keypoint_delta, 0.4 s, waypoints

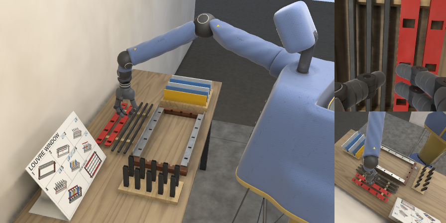R -201 1115 1646, 0 100 1, -96 0 27, 14, tips 0 -19 177, 15 18 178, -15 18 178. Base. Camera 1213, 2 55 83, 100 -3 0

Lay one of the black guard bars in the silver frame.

R512563497496499499505499496t500499500i500500500m500500500 B500500500
